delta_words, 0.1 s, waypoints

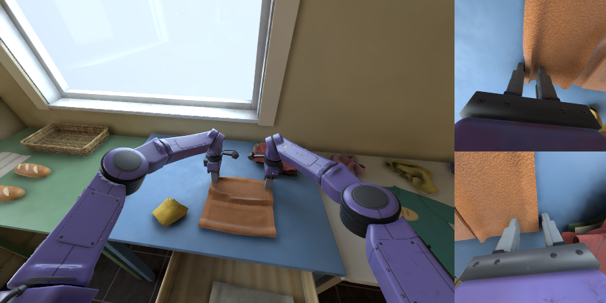R 182 609 483, -1 100 -5, 13 5 99, 43. L -53 609 511, 0 100 -5, -12 -5 -99, 25. Base. Head 9 41. Camera 1453, 0 66 75, 100 0 0

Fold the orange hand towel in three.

R left 1 down 4 near 6 cw 1 close 26 L left 1 down 4 near 6 tipaway 0 close 6 B500500500 E498500
